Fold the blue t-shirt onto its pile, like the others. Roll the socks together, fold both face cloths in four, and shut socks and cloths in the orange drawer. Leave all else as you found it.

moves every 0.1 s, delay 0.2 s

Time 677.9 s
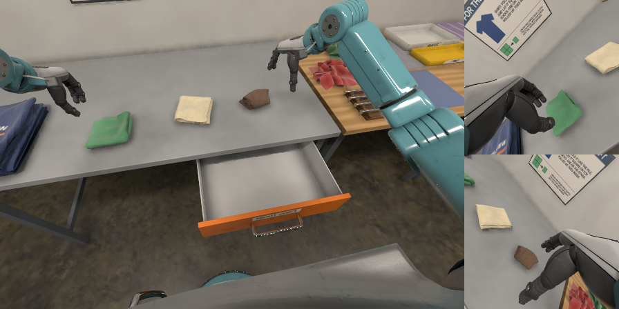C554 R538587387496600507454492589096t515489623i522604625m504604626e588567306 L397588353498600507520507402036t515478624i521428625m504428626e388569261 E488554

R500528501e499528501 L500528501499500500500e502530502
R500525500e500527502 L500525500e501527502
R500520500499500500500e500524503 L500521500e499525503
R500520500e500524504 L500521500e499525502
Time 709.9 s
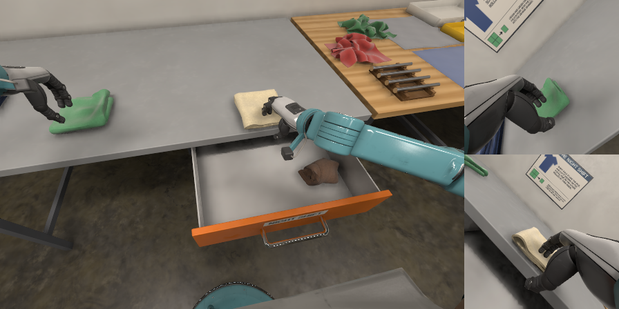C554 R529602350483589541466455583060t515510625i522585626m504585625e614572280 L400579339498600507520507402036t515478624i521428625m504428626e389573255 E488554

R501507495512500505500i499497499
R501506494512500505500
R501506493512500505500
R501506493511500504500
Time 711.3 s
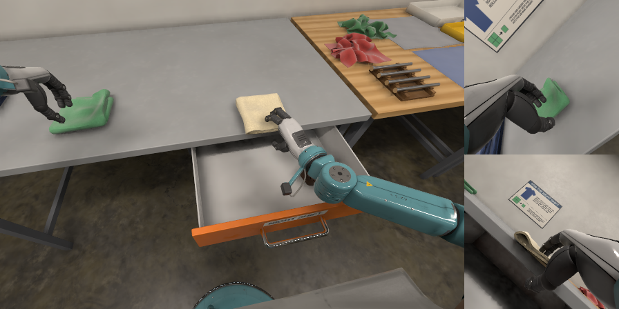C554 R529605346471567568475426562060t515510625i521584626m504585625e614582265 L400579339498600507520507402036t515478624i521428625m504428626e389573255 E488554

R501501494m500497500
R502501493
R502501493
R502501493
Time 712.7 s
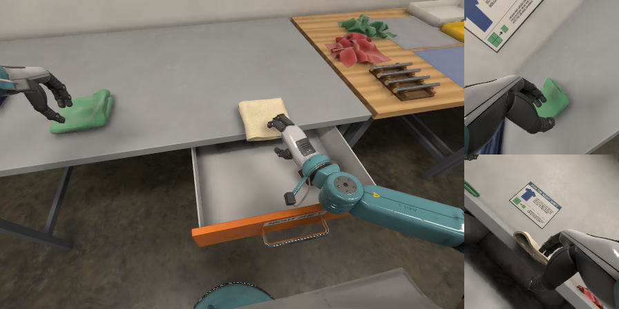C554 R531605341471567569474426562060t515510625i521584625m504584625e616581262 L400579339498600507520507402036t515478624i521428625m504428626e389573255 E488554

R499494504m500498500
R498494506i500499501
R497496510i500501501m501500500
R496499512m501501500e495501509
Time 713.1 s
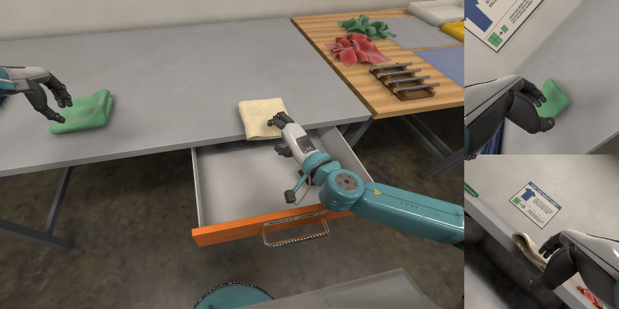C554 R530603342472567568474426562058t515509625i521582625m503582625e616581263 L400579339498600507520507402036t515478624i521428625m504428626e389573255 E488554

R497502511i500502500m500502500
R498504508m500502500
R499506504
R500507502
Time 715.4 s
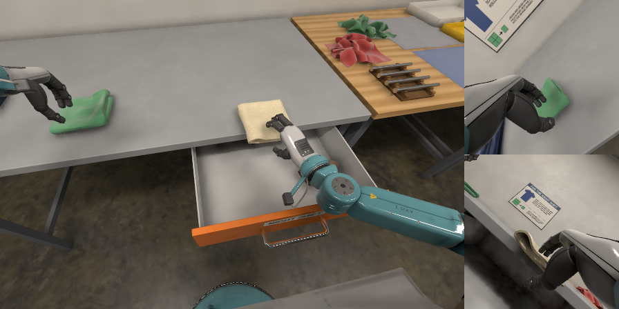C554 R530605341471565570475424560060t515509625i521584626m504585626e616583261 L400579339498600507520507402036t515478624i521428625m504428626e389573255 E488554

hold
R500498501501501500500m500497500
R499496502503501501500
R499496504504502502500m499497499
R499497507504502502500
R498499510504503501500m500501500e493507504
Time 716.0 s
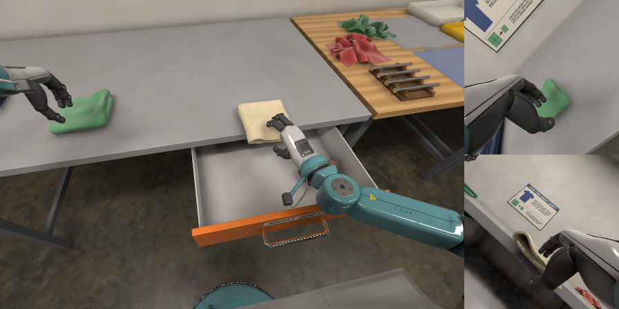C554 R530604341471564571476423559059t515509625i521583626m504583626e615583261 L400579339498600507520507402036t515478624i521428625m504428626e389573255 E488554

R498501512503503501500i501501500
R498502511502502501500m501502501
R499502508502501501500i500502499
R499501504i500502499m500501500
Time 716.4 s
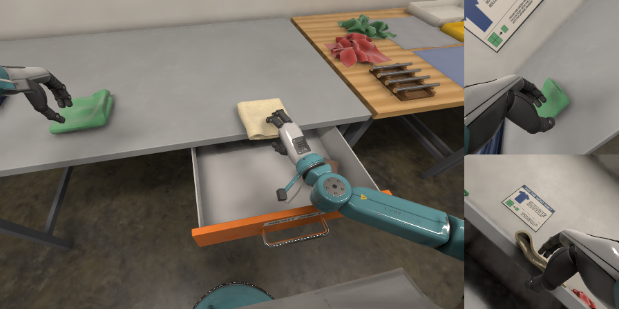C554 R529604346473559576480419556058t515509625i521582626m504583625e611587262 L400579339498600507520507402036t515478624i521428625m504428626e389573254 E488554

R500501502
Ri500502500
hold
Rt500497500i500503501m500503500
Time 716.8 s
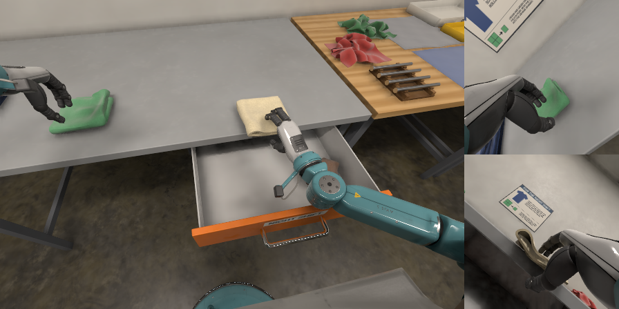C554 R529604347473558577481418554060t515509625i521584625m504584625e610588262 L400579339498600507520507402036t515478624i521428625m504428626e389573255 E488554

R500498499499500500500t500492500i500507501m500508500
R501496498498499499500i500506500m500507500
R501493498497499498500
R501491498495499498500
R500491498493499498500
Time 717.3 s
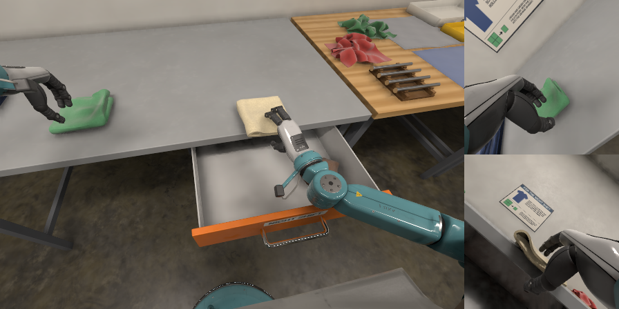C554 R529603347473559576480419556073t515503625i521591625m504591625e612586263 L400579339498600507520507402036t515478624i521428625m504428626e389573255 E488554

R500492499493499498500
R499496503494500498500
R498499508496500498500
R498502507497500499500
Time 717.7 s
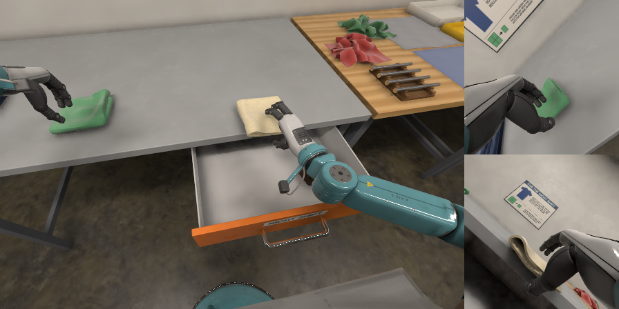C554 R529600346474566570477425562075t515502625i521591625m504592625e614583266 L400579339498600507520507402036t515478624i521428625m504428626e389573255 E488554

R499504504
R499505502
R500507501
R500510500
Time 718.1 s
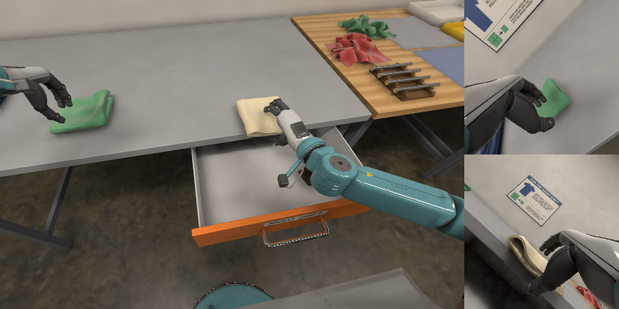C554 R528601348475570567476428565075t515502625i521591625m504592625e613582268 L400579339498600507520507402036t515478624i521428625m504428626e389573254 E488554

R500511500
R500510500
R500507500
R500504500
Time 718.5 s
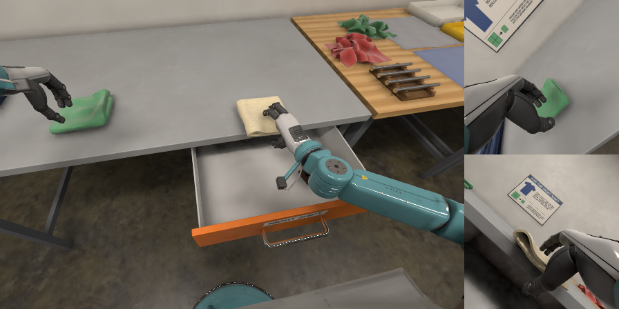C554 R528605349475570567476428565075t515502625i521592625m504592625e612584267 L400579339498600507520507402036t515478624i521428625m504428626e389573255 E488554

hold
hold
R501502498i499499501
R501502496
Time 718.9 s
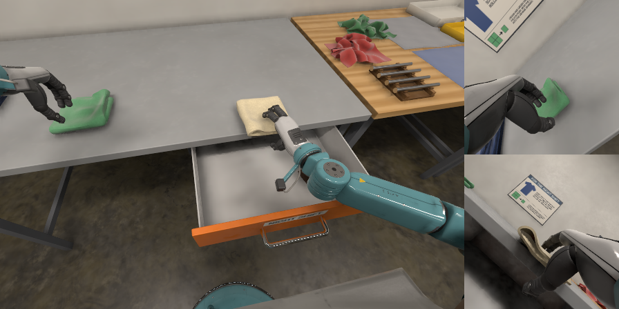C554 R528606349475569568476428565076t515502625i521592625m504592625e611585267 L400579339498600507520507402036t515478624i521428625m504428626e389573255 E488554

R501501494
R502501492i500497501m500498500
R502502491500500500500i500496500m500497500
R502502491
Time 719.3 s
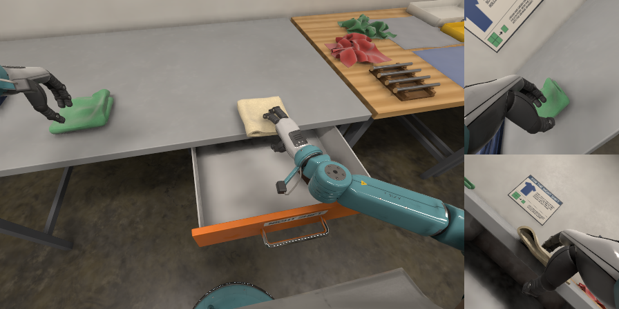C554 R529606346475569568476428565078t515501625i521594626m504594625e612584265 L400579339498600507520507402036t515478624i521428625m504428626e389573255 E488554

R502502490500500500500i500496500
R502501490i500496500m500497500e504496496
R502502490500500500500e504496497
R502502491i500496500
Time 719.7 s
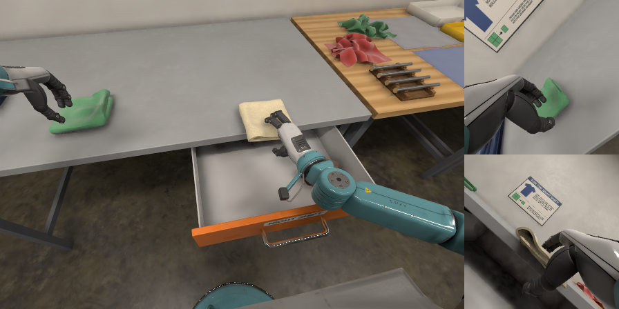C554 R530606343475569568476427564077t515501625i521593625m504593625e614584263 L400579339498600507520507402036t515478624i521428625m504428626e389573255 E488554

R501502493500500500500
R501501495
hold
Rm501497500
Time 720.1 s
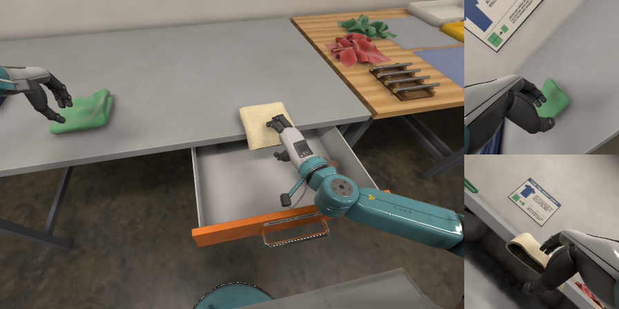C554 R530607340474568569476427564075t515501625i521591625m504592625e615583262 L400579339498600507520507402036t515478624i521428625m504428626e389573254 E488554

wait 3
Ri500499501
hold
hold
Rm500498500
Rt500498500i500502500m499500500
R500501499500500500500t500492500i501509500m499507500
R500500499502501500500t500489499i500512499m499513499
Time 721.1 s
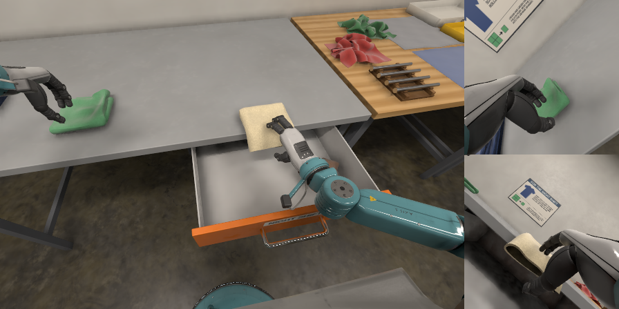C554 R530607339474568569476427564075t515501625i521591626m505592625e615583261 L400579339498600507520507402036t515478624i521428625m504428626e389573255 E488554

R500499499503501501500i500512497m500514499
R500499499503501502500t500496499i500507498m500510499
R500499499503501501500i500502499m500502500
R500499499503502501500i500499501m500498501
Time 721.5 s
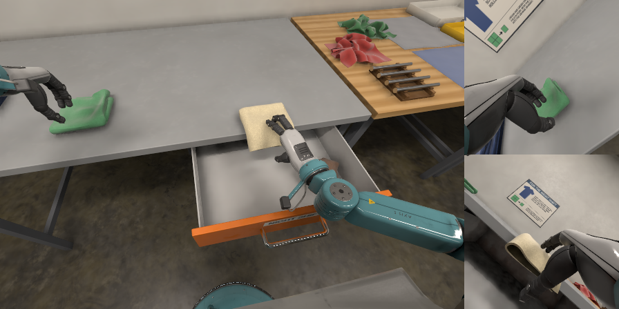C554 R530606339474566571478425562096t515491624i521604624m504606625e615584260 L400579339498600507520507402036t515478624i521428625m504428626e389573254 E488554

R500498499504502501500
R500499499504501501500
R499499499503501501500m500499500
R499499499503501501500
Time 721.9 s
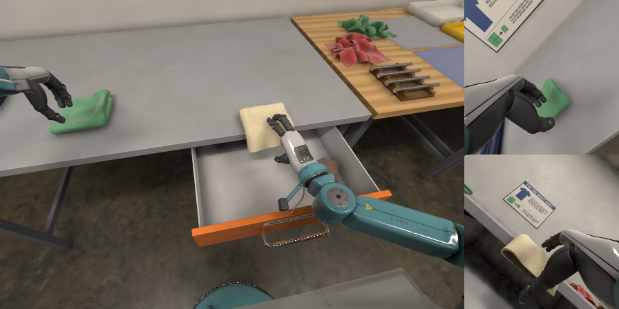C554 R530606339475562574480422559096t515490624i521605624m504605625e614586258 L400579339498600507520507402036t515478624i521428625m504428626e389573254 E488554

R499498499503501501500
R500497500504501501500
R499499506
R498504513
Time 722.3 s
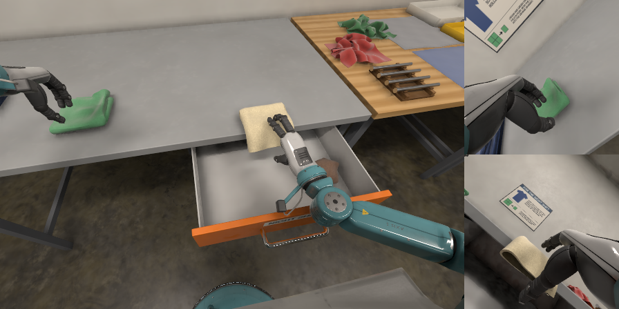C554 R530605338475558578482418555096t515490624i521604625m504604625e612588257 L400579339498600507520507402036t515478624i521428625m504428626e389573255 E488554

R497505517
R496503516
R496499515
R497496514
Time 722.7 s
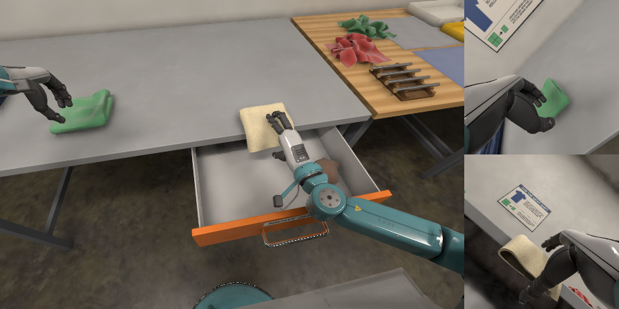C554 R529606344475556579483417554096t515490624i521604625m504604625e609590259 L400579339498600507520507402036t515478624i521428625m504428626e389573254 E488554

R498493513
R498492510
R498493506
hold
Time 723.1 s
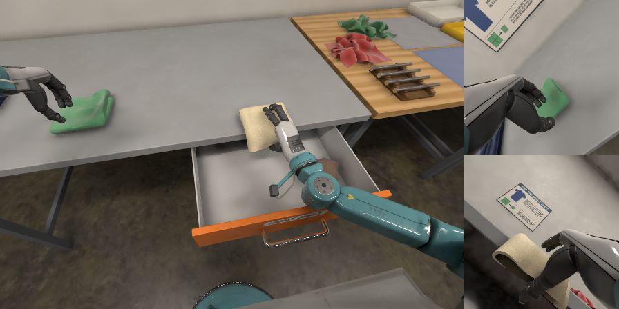C554 R528604349475556579483417554096t515490624i521604625m504604625e607590263 L400579339498600507520507402036t515478624i521428625m504428626e389573254 E488554

R500499501
hold
hold
hold
R501501496t500506501i500495501m500496500e502498500
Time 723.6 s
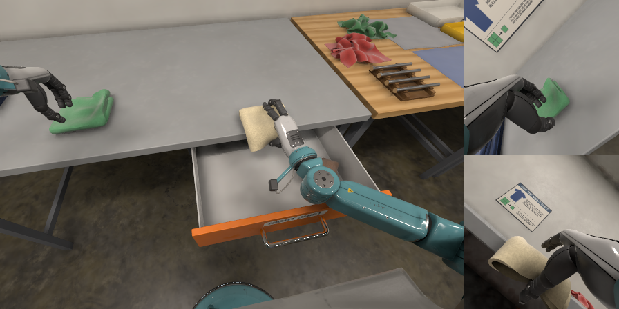C554 R527603351475556579483417554096t515490624i521604625m504604625e607590263 L400579339498600507520507402036t515478624i521428625m504428626e389573254 E488554

R502501493501500501500t500511501i500489501m500491500e504498497
R502501491t500513500i500487500m500488500
R502501491501500500500t500511500i500490500m500488500
R502500492501500500500t500503500i500499500m500498500
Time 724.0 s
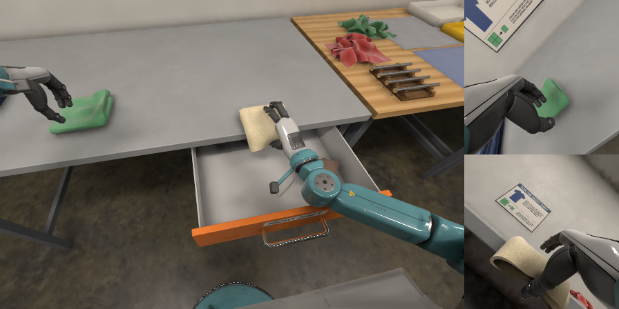C554 R528603349475555579483417553084t515498625i521596626m504598625e608590263 L400579339498600507520507402036t515478624i521428625m504428626e389573254 E488554

R502499493502500501500t500510500i500493500m500495500
R501499494t500502500i500499500m500498500
R501499494t500502500i500497500m500495500
R501499494501500500500t500507500i500496500
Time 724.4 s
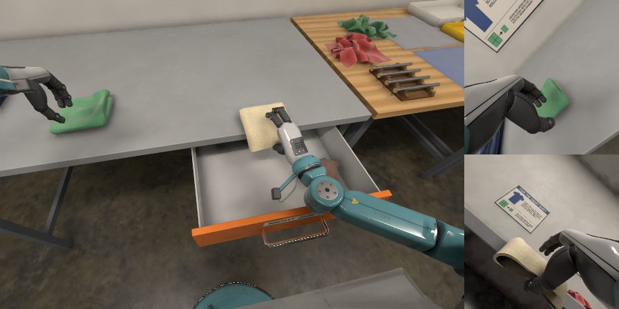C554 R529603345474554580484416551065t515508625i521587626m504590625e609590260 L400579339498600507520507402036t515478624i521428625m504428626e389573254 E488554

R502499494t501521498i500487499m500493499
R502498495501500500500t500499500i500501500m500499500
R501498496502500500500t500492500i500504500
R501499497m500502500
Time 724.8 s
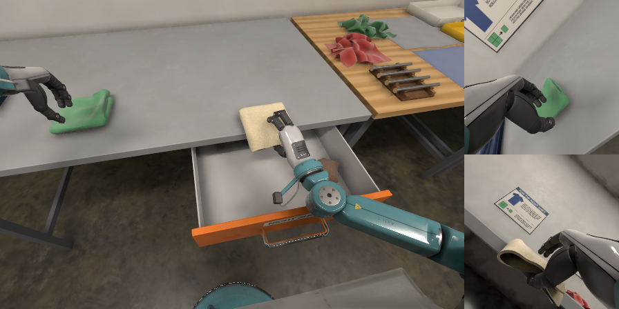C554 R529602343474553581484415550046t515520624i521579625m504584625e610589259 L400579339498600507520507402036t515478624i521428625m504428626e389573255 E488554

R501499497501500501500
R500497498
R500496499
R500497500501501500500
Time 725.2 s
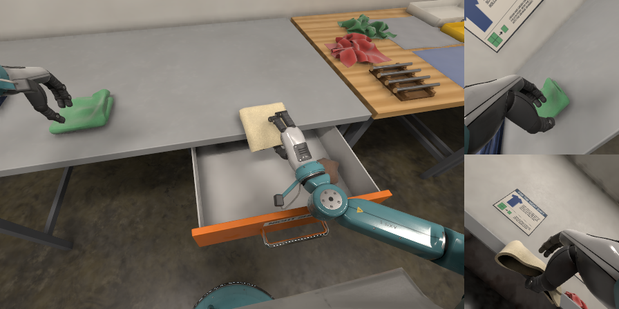C554 R530601341474551582485414548062t515508625i521585626m504586625e611589257 L400579339498600507520507402036t515478624i521428625m504428626e389573255 E488554

hold
R500501499500500500500
hold
R500500500
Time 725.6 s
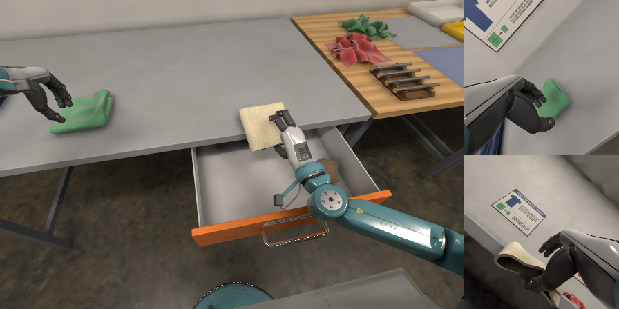C554 R530600341475550583485414548062t515508625i521585626m504586625e611589257 L400579339498600507520507402036t515478624i521428625m504428626e389573254 E488554

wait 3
R499499500t500505500i500496500m500495501
R498499501
R498500502t500505500i500496500m500495500
R499501502m500499500
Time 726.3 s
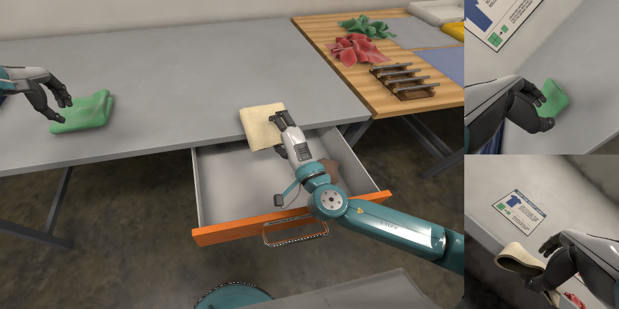C554 R529600342474550583485414548056t515511625i521583626m504582626e611589257 L400579339498600507520507402036t515478624i521428625m504428626e389573255 E488554

R500501503t501512499i500492499m500496499
R499501504t500501500i500498500m500499500
R499500505
R499500506
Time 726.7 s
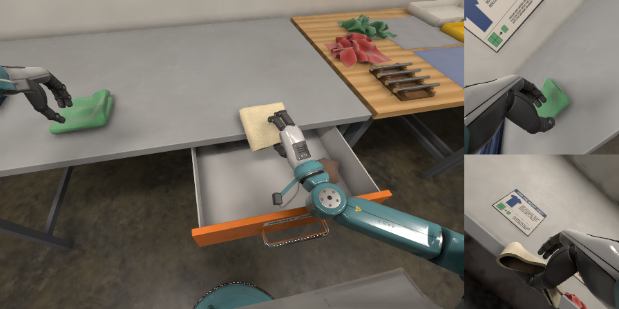C554 R529600343474550583485414548044t516519624i521577625m504579625e610590258 L400579339498600507520507402036t515478624i521428625m504428626e389573255 E488554

R499499506
R499498506
R499497506
R499498506
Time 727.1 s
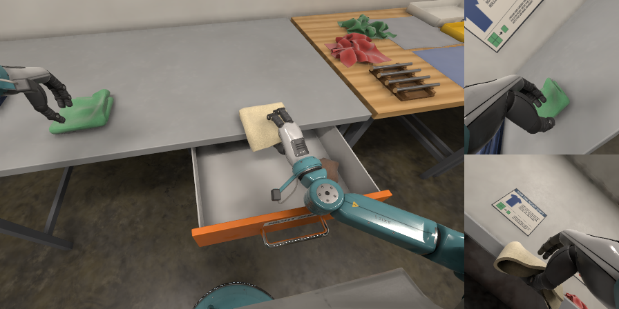C554 R528600345474550583485414548050t515514625i521579626m504579625e609590259 L400579339498600507520507402036t515478624i521428625m504428626e389573254 E488554

hold
R500499501
hold
hold
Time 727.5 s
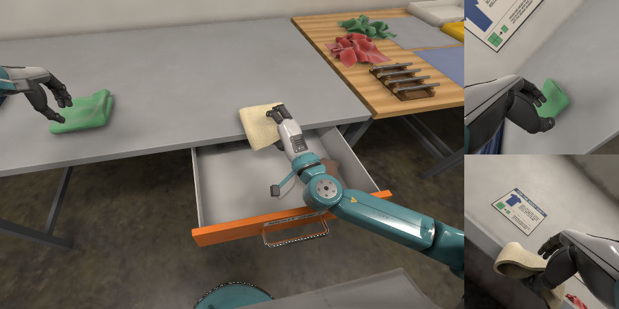C554 R528599347474550582485414548050t515514625i521579626m504579625e608590260 L400579339498600507520507402036t515478624i521428625m504428626e389573254 E488554

hold
R500498498501500500500
R500495497502500501500
R501493496503500501500e503497500
R501493495504500501500
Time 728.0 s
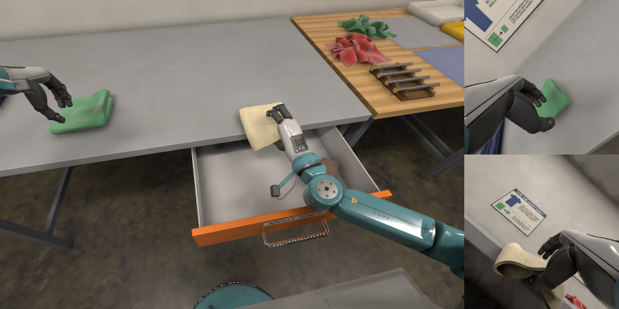C554 R528599346474550583485413547050t515514625i521579626m504579625e608590260 L400579339498600507520507402036t515478624i521428625m504428626e389573254 E488554

R501492495505500501500
R501492495505500502500
R501492496504500502500
R501493497504500501500
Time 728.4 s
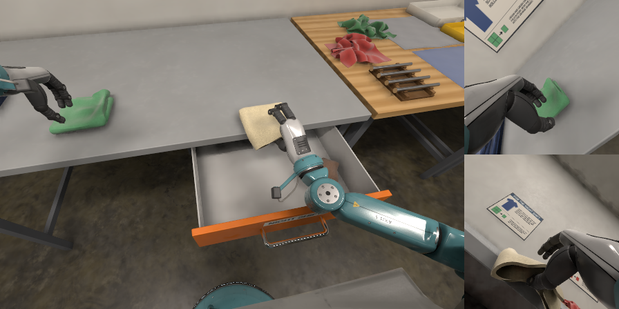C554 R529595344473543586487410541050t515514625i521579626m504579625e609590259 L400579339498600507520507402036t515478624i521428625m504428626e389573254 E488554

R501494498504500501500
R500495499503500501500
hold
hold
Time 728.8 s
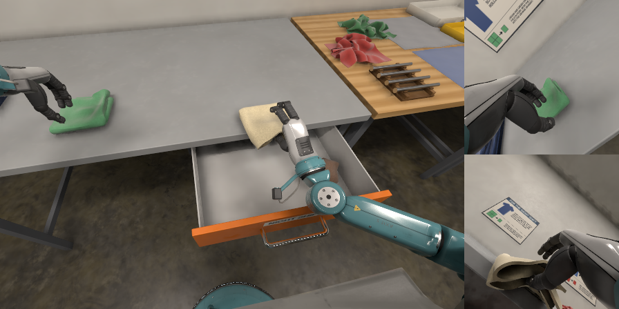C554 R529592343473538588489408536050t515514625i521579626m504579625e610590258 L400579339498600507520507402036t515478624i521428625m504428626e389573254 E488554

hold
R501500498
R501501495499500500500
R502502492498500499500
R502502490498500499500
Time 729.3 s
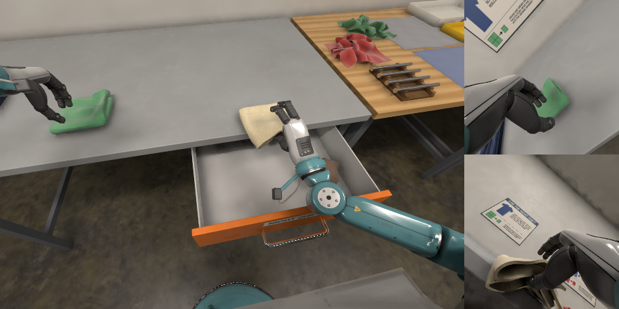C554 R529592342472538588489408536050t515514625i521579626m504579625e610590258 L400579339498600507520507402036t515478624i521428625m504428626e389573254 E488554

R502502490498500500500
R502503490498500500500
R502503490497500499500
R502504490497500499500
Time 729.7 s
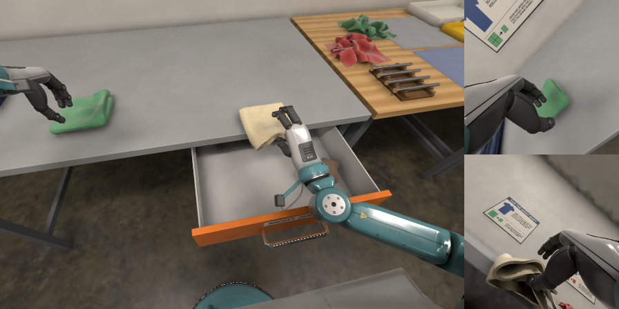C554 R530593338473541587488409539050t515514625i521579626m504579625e612589255 L400579339498600507520507402036t515478624i521428625m504428626e389573254 E488554

R501504490497500499500
R501504491497500499500
R501504493497500499500
R501503495
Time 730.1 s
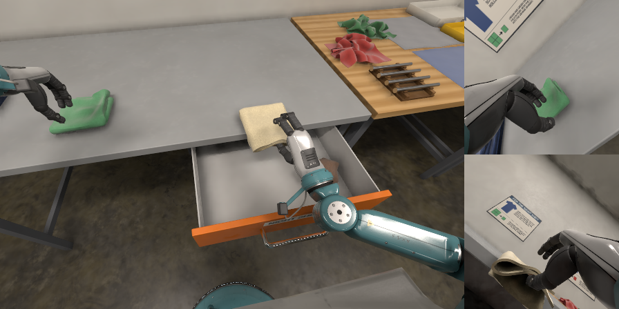C554 R531594334473545585487411543050t515514625i521579626m504579625e613588254 L400579339498600507520507402036t515478624i521428625m504428626e389573254 E488554

hold
hold
hold
hold
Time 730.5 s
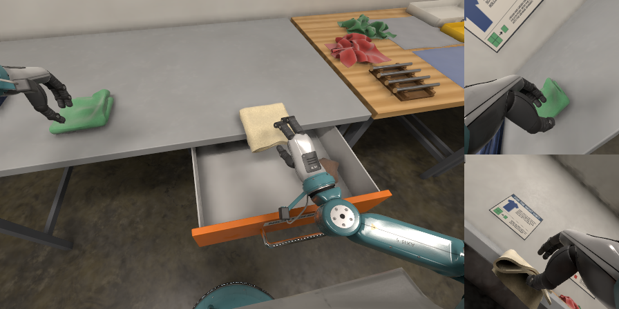C554 R531595333474547584486412545050t515514625i521579626m504579625e614587253 L400579339498600507520507402036t515478624i521428625m504428626e389573254 E488554

hold
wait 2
R501502496
R502503493
R501501493499500500500
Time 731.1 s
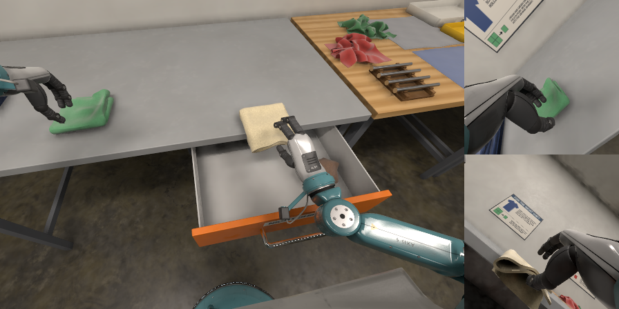C554 R531595333474547584486412545050t515514625i521579626m504579625e614587253 L400579339498600507520507402036t515478624i521428625m504428626e389573254 E488554

R501496496499500499500
R500489499498500499500e504494506
R499483504497501499500
R496481516494503499500
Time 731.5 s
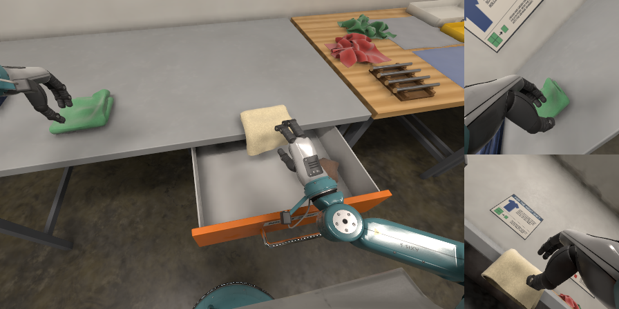C554 R532595330474548584486412546050t515514625i521579626m504579625e616585252 L400579339498600507520507402036t515478624i521428625m504428626e389573254 E488554

R493483527491506498500
R491488529489507498500
R491494524488507498500
R493497520487508498500
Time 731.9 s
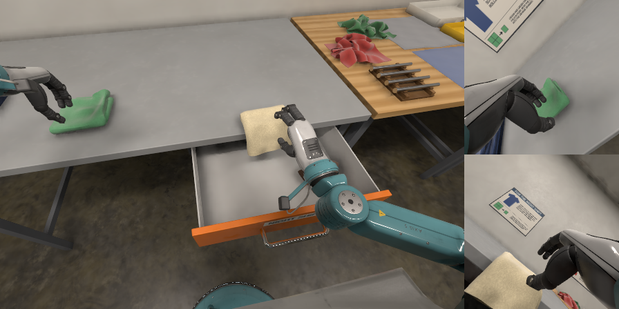C554 R530588338480557580487418555050t515514625i521579626m504579625e610589261 L400579339498600507520507402036t515478624i521428625m504428626e389573254 E488554

R493498518487508498500e474507528
R493499516487508499500e474505528
R494500515487508499500
R495499513487508499500
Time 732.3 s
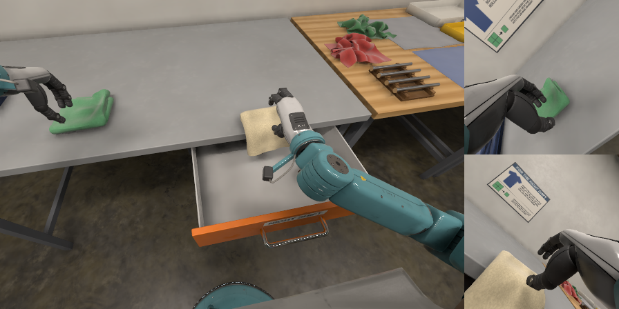C554 R527588346490571570492430571050t515514625i521579626m504579625e599592273 L400579339498600507520507402036t515478624i521428625m504428626e389573255 E488554

R495499512487509499500
R495499509487509499500
R495499506487508499500
R496499503487508500500
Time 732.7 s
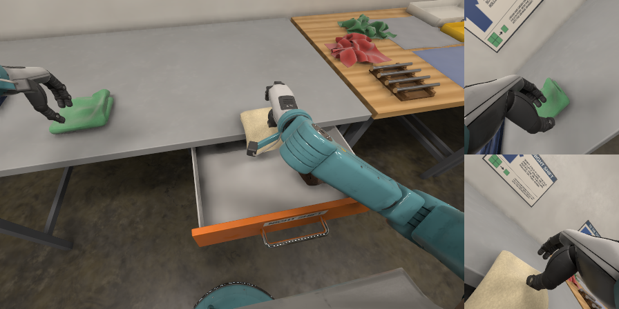C554 R525588351499583555501445583050t515514625i521579626m504579625e586593282 L400579339498600507520507402036t515478624i521428625m504428626e389573255 E488554

R497500501487508502500
R498500499488508503500
R498500498488508503500
R498501497487508502500
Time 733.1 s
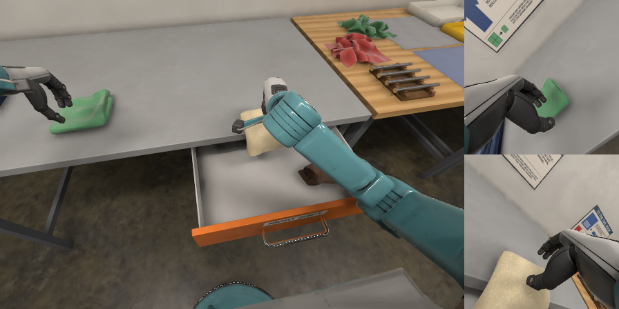C554 R524588351503593538512462592050t515514625i521579626m504579625e575593288 L400579339498600507520507402036t515478624i521428625m504428626e389573255 E488554

R497500498487508502500
R497499498488508503500e455509494
R498500499488508503500e427518476
R499504498487508503500e424512474
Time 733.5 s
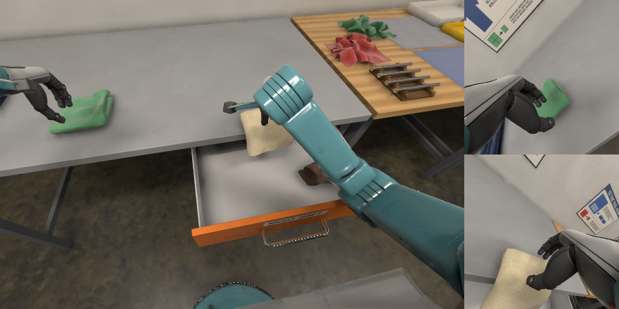C554 R523588350503598520524480595050t515514625i521579626m504579625e562593290 L400579339498600507520507402036t515478624i521428625m504428626e389573254 E488554

R500506498487508502500e438499482
R500509500490507501500e461494490
R500510501493506501500e481495495
R500511501496504501500e495499498
